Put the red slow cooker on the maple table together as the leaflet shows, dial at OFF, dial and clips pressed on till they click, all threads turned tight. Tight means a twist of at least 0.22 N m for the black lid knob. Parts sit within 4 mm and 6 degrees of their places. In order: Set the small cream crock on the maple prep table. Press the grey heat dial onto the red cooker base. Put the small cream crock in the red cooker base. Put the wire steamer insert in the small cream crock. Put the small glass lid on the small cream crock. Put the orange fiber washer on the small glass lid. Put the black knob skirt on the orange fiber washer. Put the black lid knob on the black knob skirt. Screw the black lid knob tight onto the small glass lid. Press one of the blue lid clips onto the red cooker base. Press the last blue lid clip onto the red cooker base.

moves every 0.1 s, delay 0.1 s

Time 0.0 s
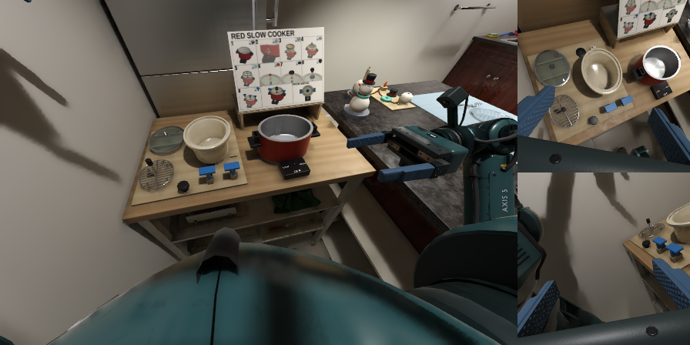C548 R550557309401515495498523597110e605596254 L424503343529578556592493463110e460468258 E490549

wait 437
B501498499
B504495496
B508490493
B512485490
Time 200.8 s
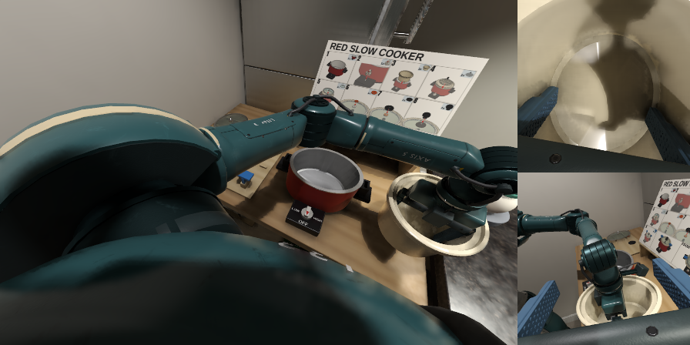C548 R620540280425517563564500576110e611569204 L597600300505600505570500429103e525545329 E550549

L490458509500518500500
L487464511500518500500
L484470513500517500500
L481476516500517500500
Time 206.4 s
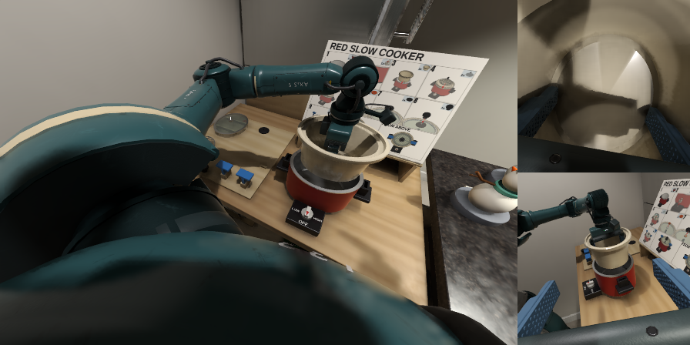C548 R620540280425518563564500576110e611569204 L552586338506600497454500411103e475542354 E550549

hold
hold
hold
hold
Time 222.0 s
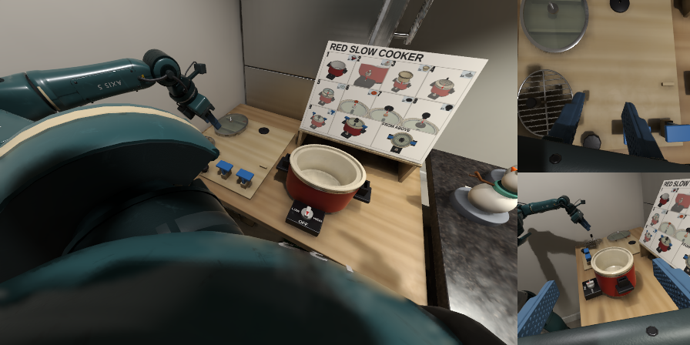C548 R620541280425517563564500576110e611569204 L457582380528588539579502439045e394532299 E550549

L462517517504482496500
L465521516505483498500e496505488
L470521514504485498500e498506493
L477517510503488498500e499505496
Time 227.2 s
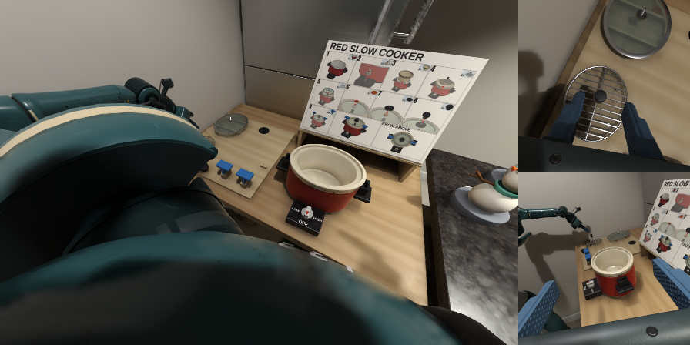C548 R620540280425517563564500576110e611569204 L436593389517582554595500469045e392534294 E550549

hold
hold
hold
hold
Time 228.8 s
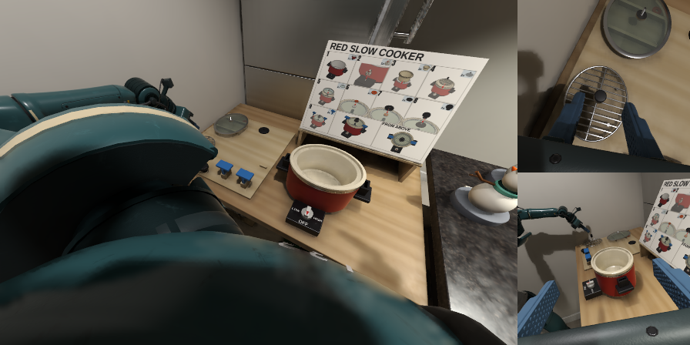C548 R620540280425517563564500576110e611569204 L436593389517582554595500469045e392534294 E550549

hold
hold
hold
hold
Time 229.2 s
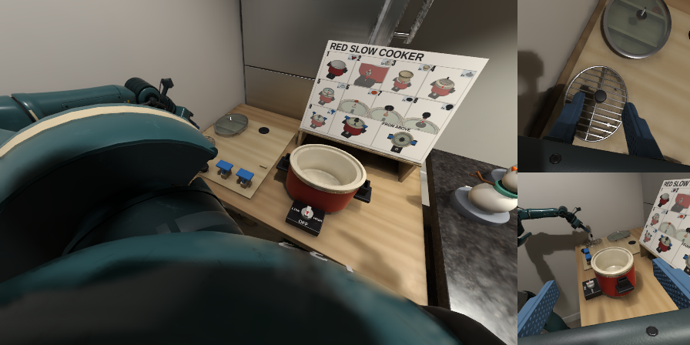C548 R620540280425517563564500576110e611569204 L436593389517582554595500469045e392534294 E550549

hold
hold
hold
hold
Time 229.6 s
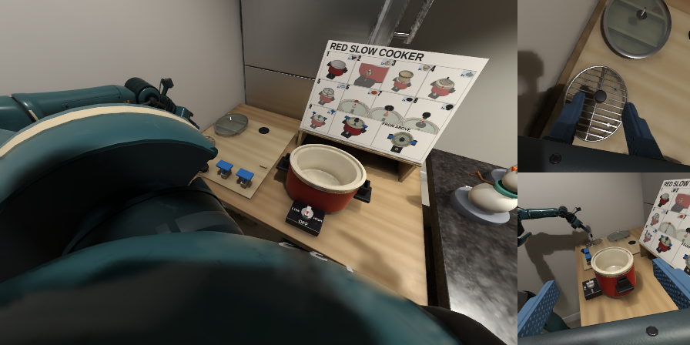C548 R620540280425517563564500576110e611569204 L436593389517582554595500469045e392534294 E550549

L502510507
L503519514
L503521515
L502518510501500499500
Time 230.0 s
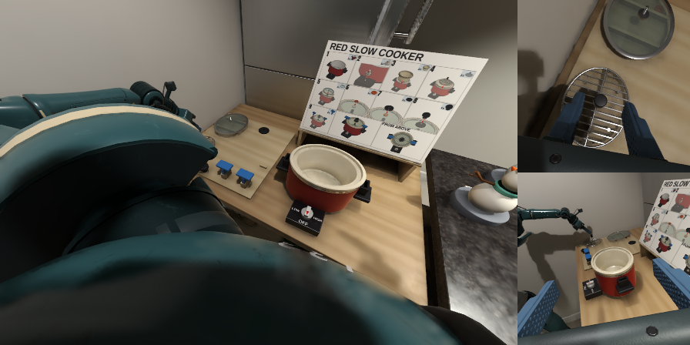C549 R617542281425518563564500577110e609571205 L434600394517582554595500469045e391536300 E550549

L501516505
L500514502500500500500
L500508501
L500503500
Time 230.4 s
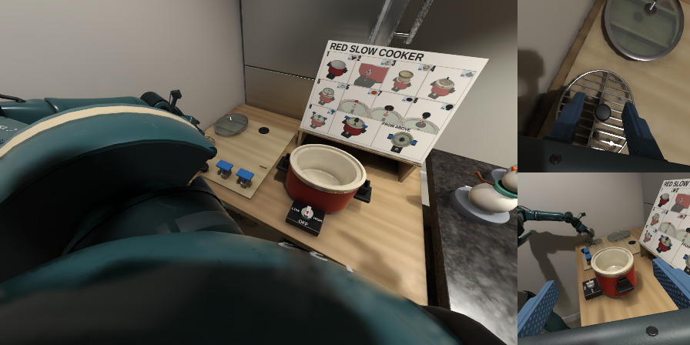C548 R620540280425518563564500576110e611569204 L437605395518582555595500469045e394536302 E550549

hold
hold
hold
hold
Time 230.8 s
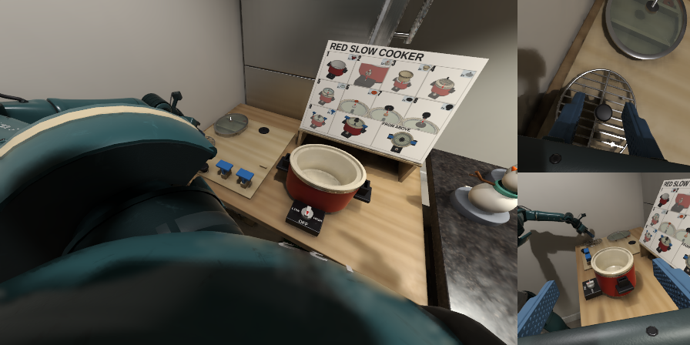C548 R620540280425517563564500576110e611569204 L437606395518582555595500469045e394536302 E550549

hold
hold
hold
hold
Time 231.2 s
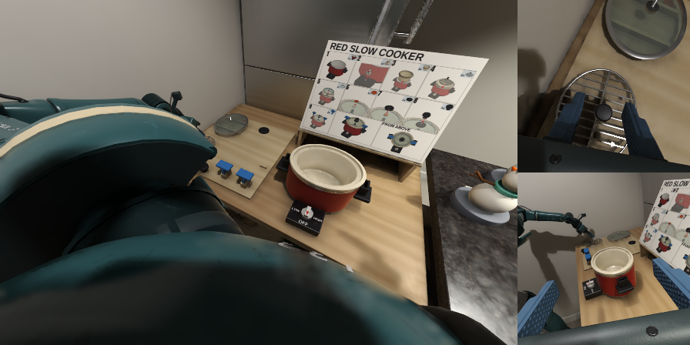C548 R620540280425517563564500576110e611569204 L437606395518582555595500469045e394536302 E550549

hold
hold
hold
hold
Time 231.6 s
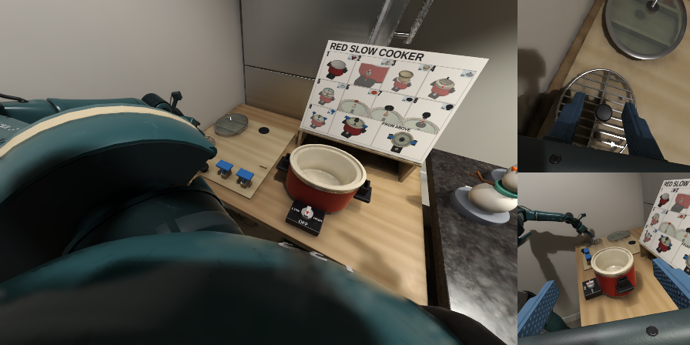C548 R620540280425517563564500576110e611569204 L437606395518582555595500469045e394536302 E550549

hold
hold
hold
hold
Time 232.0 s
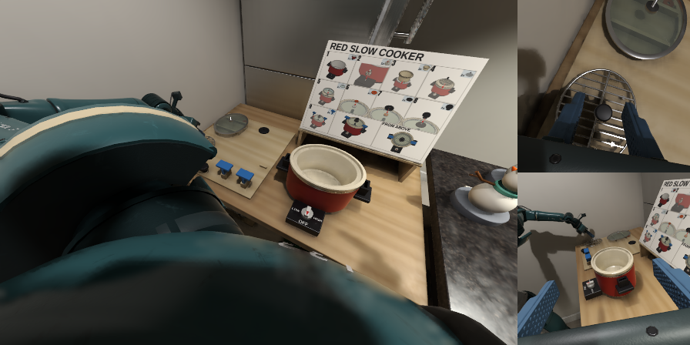C548 R620540280425517563564500576110e611569204 L437606395518582555595500469045e394536302 E550549

hold
hold
hold
hold
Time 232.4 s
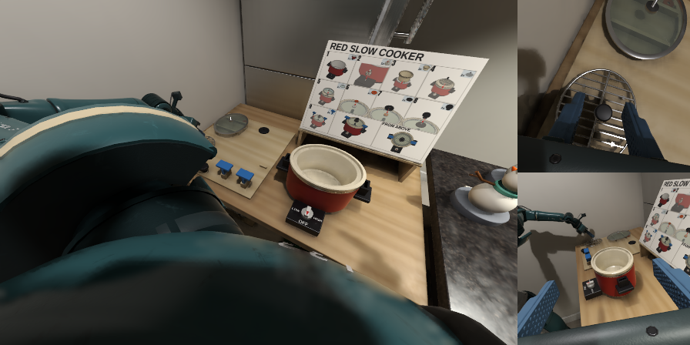C548 R620540280425517563564500576110e611569204 L437606395518582555595500469045e394536302 E550549

hold
hold
L500500500500500500463
hold
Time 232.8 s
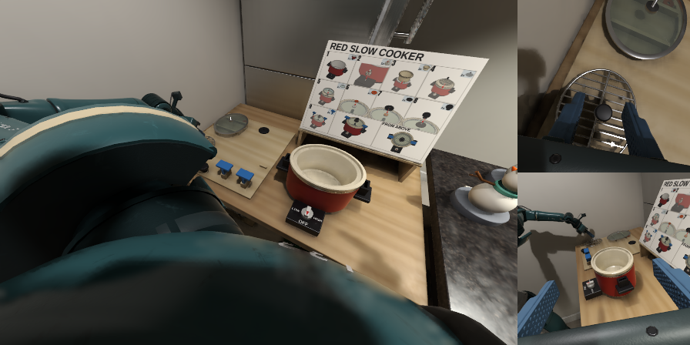C548 R620540280425517563564500576110e611569204 L437606395518582555595500469045e394536302 E550549

hold
hold
hold
hold
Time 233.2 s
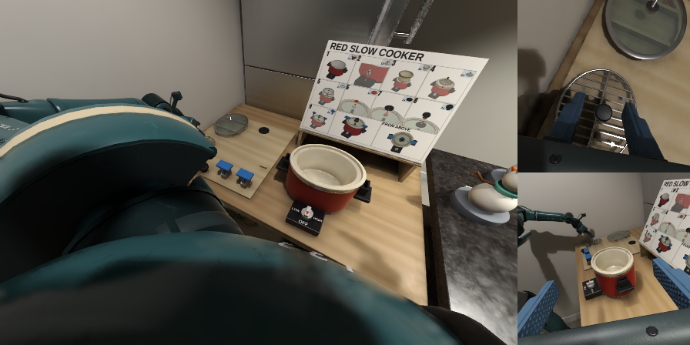C548 R620540280425517563564500576110e611569204 L437606395518582555595500469042e394536302 E550549

hold
hold
hold
hold
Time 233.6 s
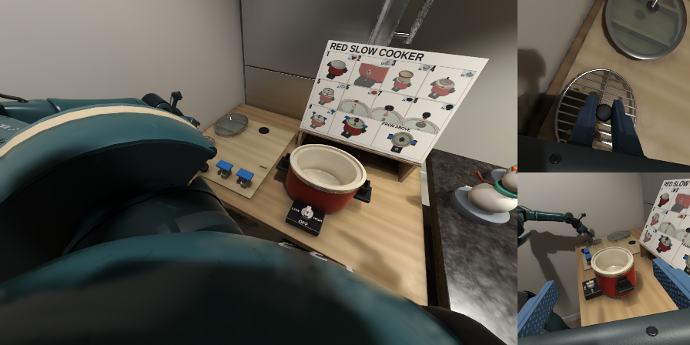C548 R620540280425517563564500576110e611569204 L437606395518582555595500469017e394536302 E550549

hold
hold
hold
hold
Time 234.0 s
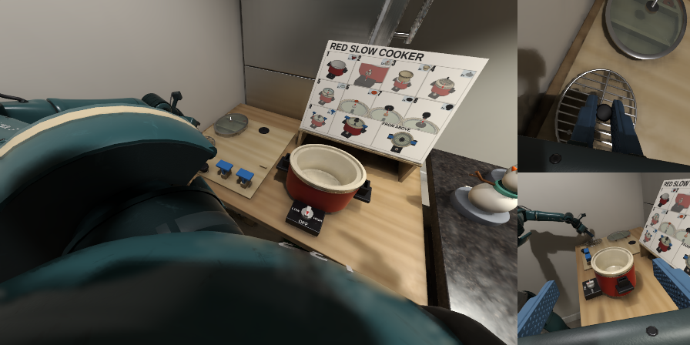C548 R620540280425517563564500576110e611569204 L437606395518582555595500469017e394536302 E550549

hold
hold
hold
hold
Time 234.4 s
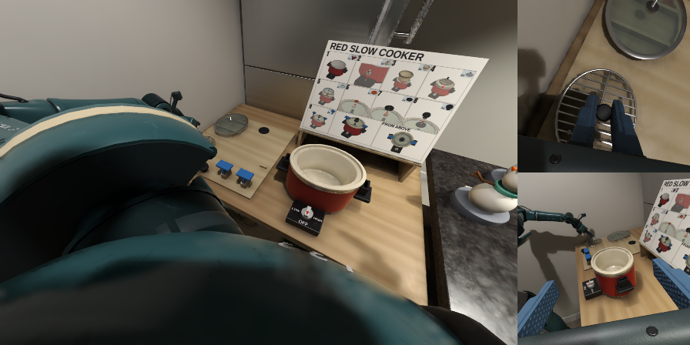C548 R620540280425517563564500576110e611569204 L437606395518582555595500469017e394536302 E550549

hold
hold
hold
hold
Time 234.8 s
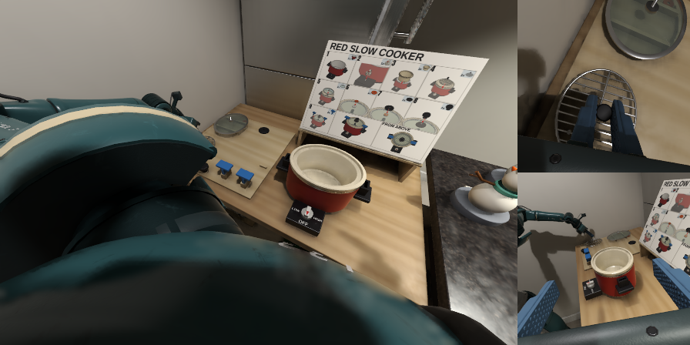C548 R620540280425517563564500576110e611569204 L437606395518582555595500469017e394536302 E550549

hold
hold
hold
hold
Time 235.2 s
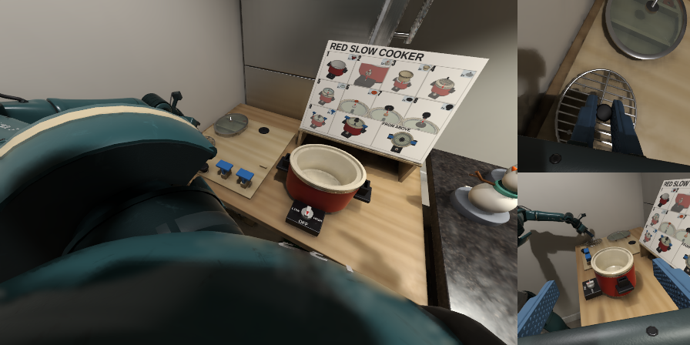C548 R620540280425517563564500576110e611569204 L437606395518582555595500469017e394536302 E550549

hold
hold
hold
hold
